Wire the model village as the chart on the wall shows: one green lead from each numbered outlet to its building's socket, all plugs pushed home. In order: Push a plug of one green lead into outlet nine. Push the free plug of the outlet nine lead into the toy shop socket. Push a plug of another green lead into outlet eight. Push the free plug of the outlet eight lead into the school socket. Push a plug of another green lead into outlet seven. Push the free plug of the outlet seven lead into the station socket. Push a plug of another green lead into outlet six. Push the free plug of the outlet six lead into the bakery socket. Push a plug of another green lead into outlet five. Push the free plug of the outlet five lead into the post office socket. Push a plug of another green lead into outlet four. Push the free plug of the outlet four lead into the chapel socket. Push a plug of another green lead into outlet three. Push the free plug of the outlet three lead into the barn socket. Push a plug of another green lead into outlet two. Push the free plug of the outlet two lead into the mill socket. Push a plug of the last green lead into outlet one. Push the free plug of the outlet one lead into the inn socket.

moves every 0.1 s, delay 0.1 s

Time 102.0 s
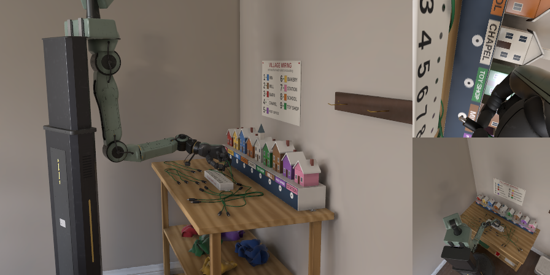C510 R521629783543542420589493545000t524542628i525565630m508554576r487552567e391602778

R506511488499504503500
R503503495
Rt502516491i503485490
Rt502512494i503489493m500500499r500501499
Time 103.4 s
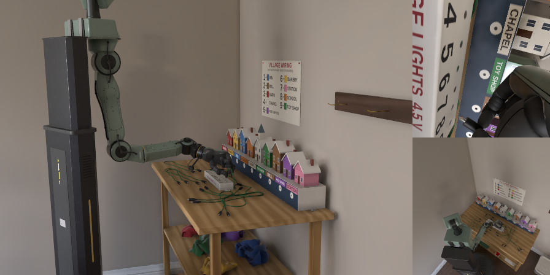C510 R522632780540541418591496542000t524542628i525565631m508554575r487552567e394602778

R502505493494499500500
R501505496
R500504498499500500500
R500504500
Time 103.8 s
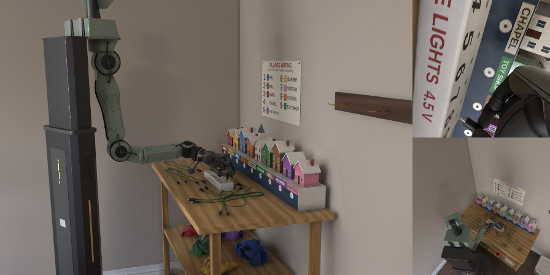C510 R523634778541536416590499543000t524542628i525565631m508554575r487552567e394602778

R499504502
R498504503
R498504502t501509496m500500501
Rt501511495i502490494r500499500
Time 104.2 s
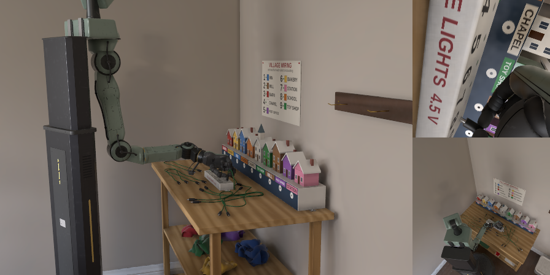C510 R523636778541535416590499543000t524542628i525566631m508554575r487552567e394602779

Rt502513494i503488493
Rt502514492i503486491
R499502501500500500500t503517491i502483489
R498503502t503517490i499481486
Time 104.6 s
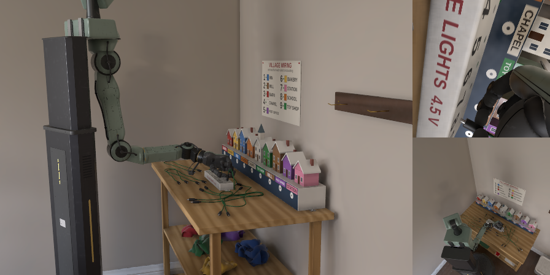C510 R523636778541535416590499543000t523543628i528566631m508554576r487552567e394602779

R498502504i502482487
R499504504t505518490i504482488
R500506503
R499509502
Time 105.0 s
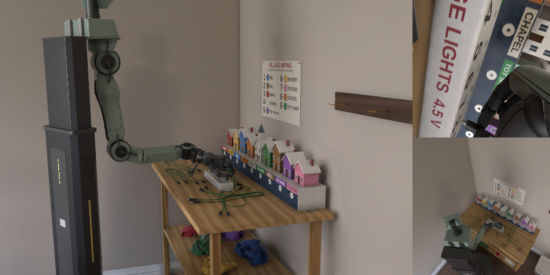C510 R522636779541535416590499543000t521543628i525566631m508554576r487552567e394602779

R499510501
R499512501
R499513501
R500510500t504518490i504482488
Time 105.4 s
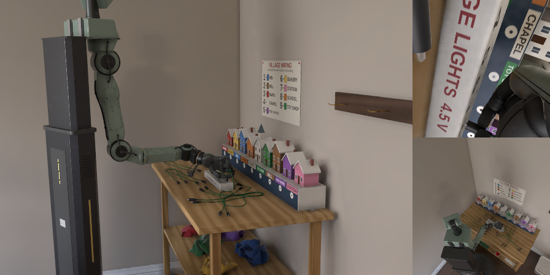C510 R522638780541535416590498543000t521543628i525566631m508554576r487552567e395602779

hold
hold
hold
R500504499t504513493i503486491
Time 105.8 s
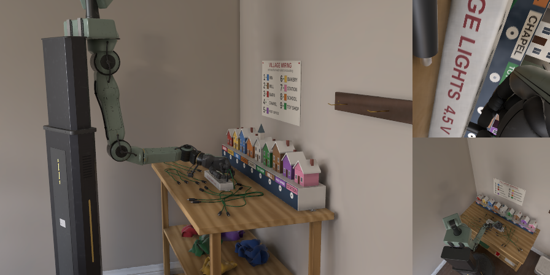C510 R522639780541535416590498543000t519543628i525566631m508554576r487552567e395602779

R500500499t502505498i501495497
Rt500499500i499500500
Ri500501500
R500500499t500499500
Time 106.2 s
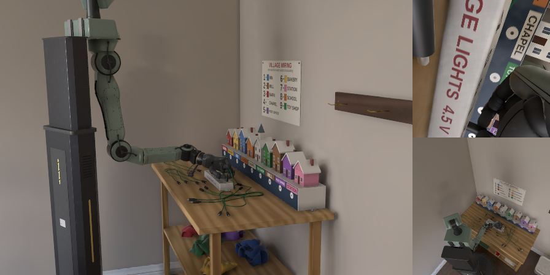C510 R522638780541535416590499543000t519542628i525567631m508554576r487552567e394602779

R500500500t500499500i500501500
R499500502t500497500i499503500
R497498506t501492502i499509499m500499504r500499503
R493494514t502490501i499512499m500499507r500499506
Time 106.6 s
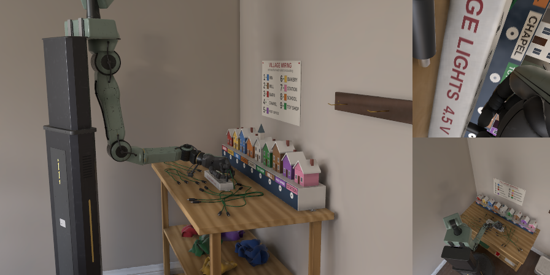C510 R522638781541535416590499543003t519540628i524569631m508554576r487551567e394602779

R489490524501500500500t502489500i498512499m500500507r500499507
R486482534506502500500m500500507r500499507
R486476541512505500500t501498500m499500506r500499506
R490480543520508500500i500501500m499499505r500498505
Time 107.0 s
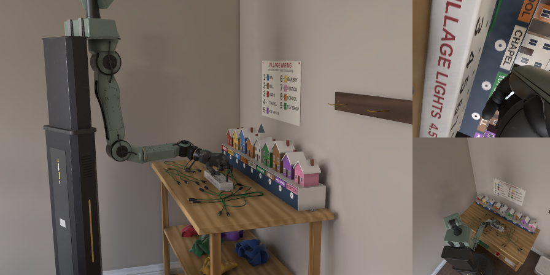C510 R517632793539540417591496541021t521528628i523583630m508553585r487550576e395602781

R494487542526511500500m500499503r500499503
R496492538528512501500
R497495535529512501500m500500501
R497496532529511500500
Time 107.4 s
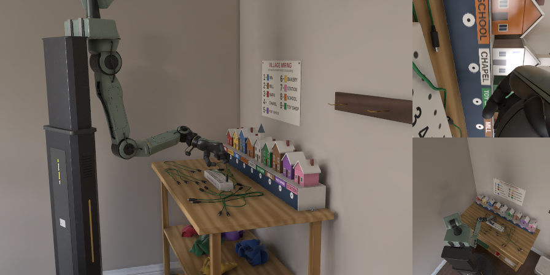C510 R513628811528569433596483522020t522529629i523583630m508552589r487548580e402600788

R497496530529511500500
R497498529529511501500
R497498529529511500500
R497498528528511500500
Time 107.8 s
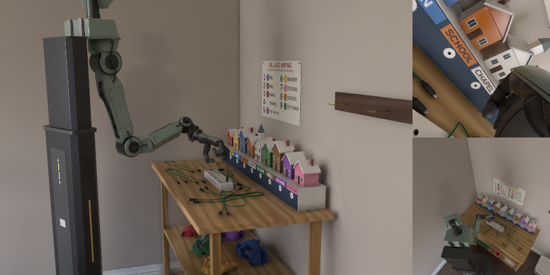C510 R512628826520592466597478497020t522529629i523583630m508552589r487548580e405599790

R497499528528511501500
R496500529528511500500
R495501531529511500500
R495503534529511500500
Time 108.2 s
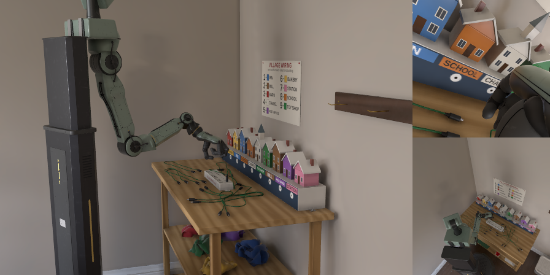C510 R510628841518598504594484471020t522529629i523583630m508552589r487548580e405599791

R495505535527511500500
R495513532523509500500
R496518526517506500500
R497516515509503500500
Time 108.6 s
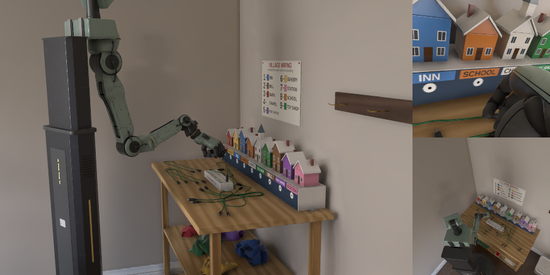C510 R509632857521590537589498454020t522529629i523583630m508552589r487548580e403600791

R499511504
R500506499
R500502499
hold
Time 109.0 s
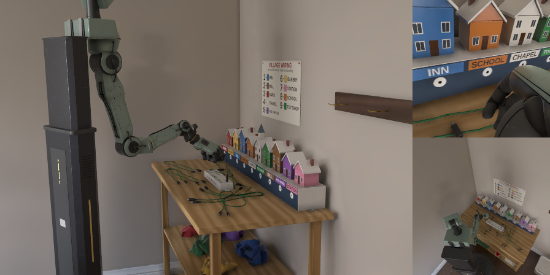C510 R508636860522588541588500452020t522529629i523583630m508552589r487548580e403600791

hold
R504505504500502500500
R509511509500505500500
R515519514500508500500
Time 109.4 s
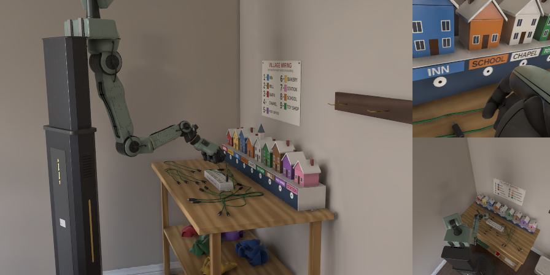C510 R510638861524588541586500449020t522529629i523583630m508552589r487548580e405599793

R518525517500510500500
R514527514500507500500
R509524508
R504517502
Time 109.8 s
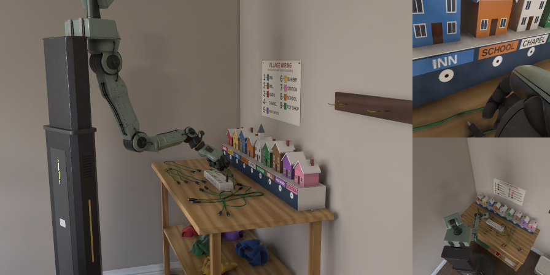C510 R517650867527588538581500441020t522529629i523583630m508552589r487548580e412595801

R500509500
R499504500
hold
hold
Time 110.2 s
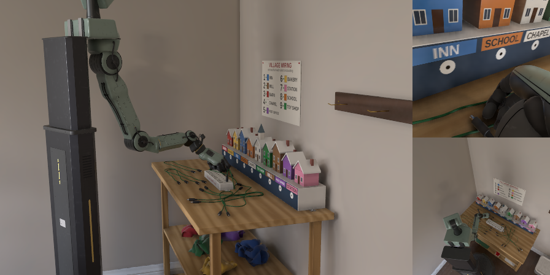C510 R517652867528588538581500441019t522529629i523583630m508552589r487548580e412595801

Rt500502500i500499500
R500501500t500505500i500495500
hold
Ri500495500
Rt500502500i501495500
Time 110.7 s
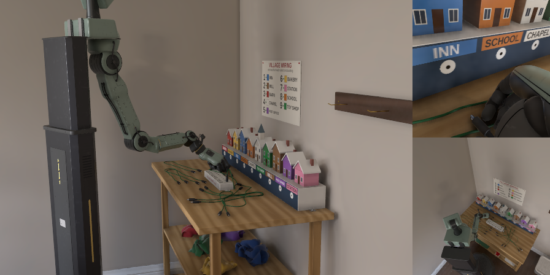C510 R517652867527588538581500441013t522534629i523578630m508552589r487548580e412595801

Ri501495500
Rt500502500i501495500
Rt500503500i500495500
Rt500504500i500495500
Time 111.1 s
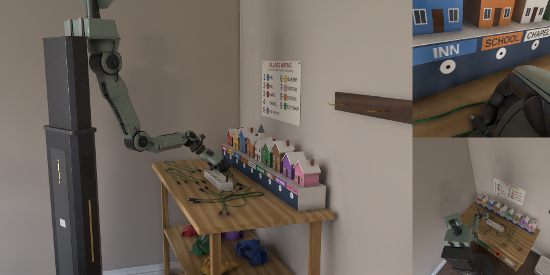C510 R517652867527588538581500441008t523536629i524572631m508552589r487548580e412595801

Ri500495500
Rt500503500i501495500
Rt500503500i501495500
Rt500502499i501497498
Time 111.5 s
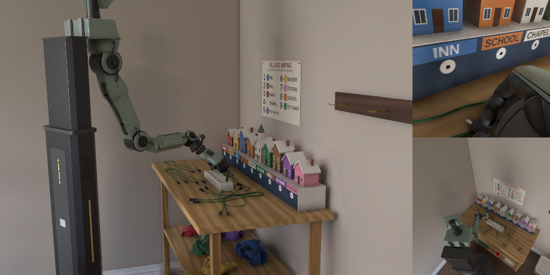C510 R517652867527588538581500441002t523539629i525567631m508552589r487548580e412595801

Rt501510495i502490494m500500497r500500497
Rt501517492i503484490m500500496r500500496
Rt501513495i502488494
Rt501508497i501492496m500500496r500500497
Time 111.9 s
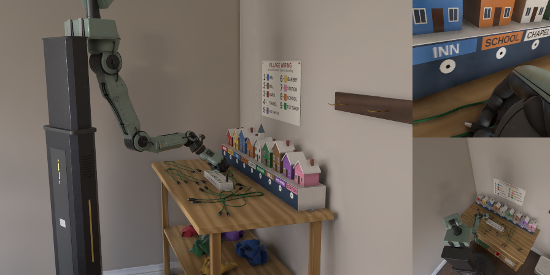C510 R517652867527588538581500441000t522541627i526565630m508552586r487548576e412595801

Rm500500496r500500497
Rr500500497
Ri501492496m500500496r500501497
Rr500501497
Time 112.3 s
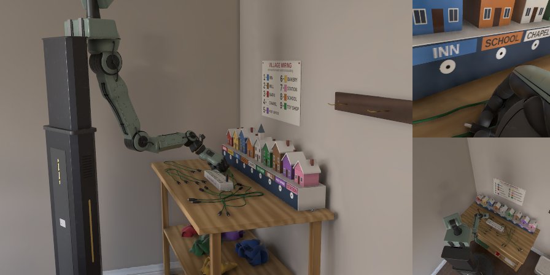C510 R517652867527588538581500441000t522541628i525565630m508553581r487549573e412595801

R500497500t502509497i502491496m500500496r500501497
R500492500
R500483500m500501497r500501497
R500476499
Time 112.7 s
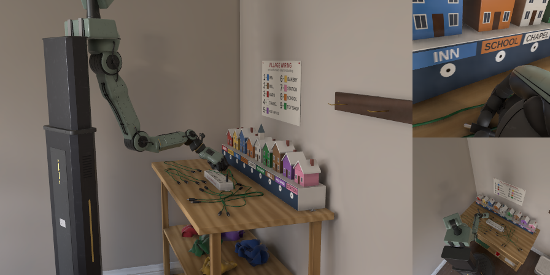C510 R517649867528588538581500441000t522541628i526565631m508553577r487550569e412595801

R500470500
R500470500t502510496i501490495r500501499
R500477500t502512495i501488493
R501487500t502514494i502487492
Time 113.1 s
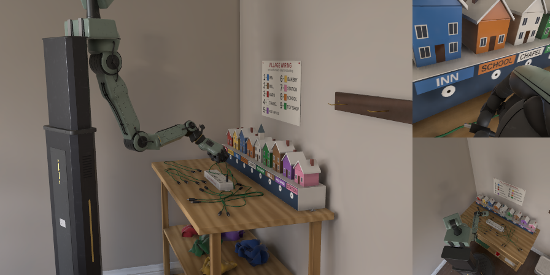C510 R517637867528588538581500441000t521541628i525565631m508554576r487551567e412595801

R501494501t502513494i502488492m500501499
Rt502509496i502491495r500501499
Rr500501500
hold
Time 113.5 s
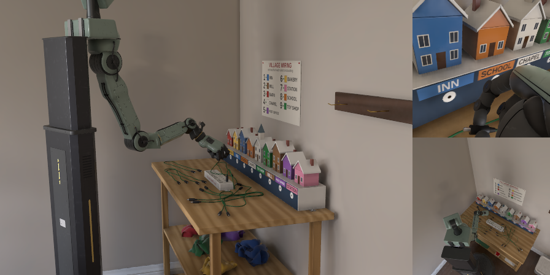C510 R517635867527588538581500441000t520541628i527565631m508554575r487552567e412595801

hold
hold
hold
R501500497500501500500
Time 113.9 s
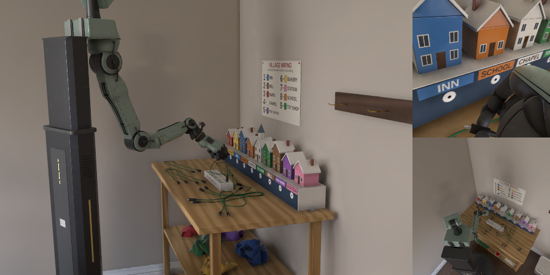C510 R517635867528588538581500441000t521541628i525565631m508554575r487552567e412595801

R502499493500502500500
R506499484500503501500
R510499474501505501500
R515497461501508501500
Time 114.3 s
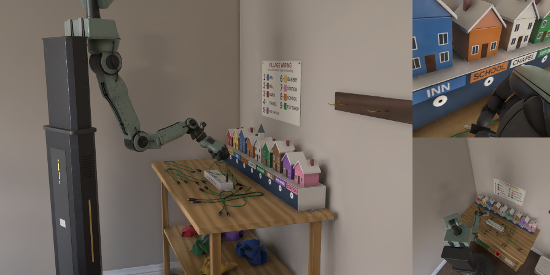C510 R519635860529588537578501437000t521541628i525565631m508554575r487552567e412596799

R518496451502511502500
R520496447502514503500
R520497446502516503500t503509496
R520496446502516503500t503511496i501490494r500499500
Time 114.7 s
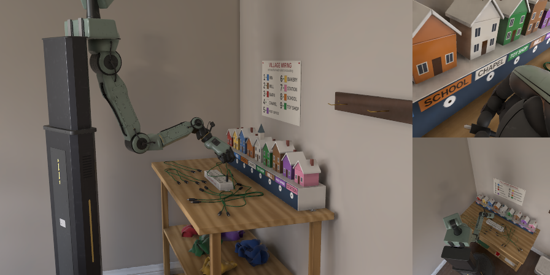C510 R528633837532588534564507423000t521541628i525565631m508554575r487552567e415596793

R521496447502517504500t503513494i502488492
R521496447502517504500t503515493i503486491
R521496446502516503500t504517492i504485490
R521497446501516503500t504518491i502483489
